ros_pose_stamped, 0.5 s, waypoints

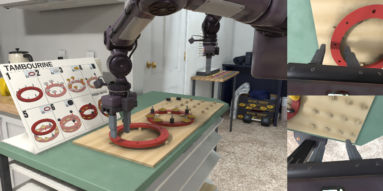R 379 -288 196, 0 0 -100, 32 -95 0, 51. L 463 315 59, 0 0 -100, -14 -99 0, 46. Base. Camera 24 887 334, 51 -83 -22, -85 -52 0
right_pose: {position: {x: 0.3786, y: -0.2883, z: 0.1956}, orientation: {x: -0.987, y: -0.162, z: 0.000, w: 0.001}}
right_gripper: {position: 0.0510}
left_pose: {position: {x: 0.4626, y: 0.3147, z: 0.0590}, orientation: {x: 0.998, y: -0.069, z: 0.001, w: 0.000}}
left_gripper: {position: 0.0461}
base: {forward: 0.0000, left: 0.0000, turn_left: 0.000}

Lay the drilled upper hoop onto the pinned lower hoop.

right_pose: {position: {x: 0.3788, y: -0.2883, z: 0.1955}, orientation: {x: -0.987, y: -0.162, z: 0.000, w: 0.001}}
left_pose: {position: {x: 0.4626, y: 0.3141, z: 0.0309}, orientation: {x: 0.998, y: -0.069, z: 0.001, w: 0.000}}
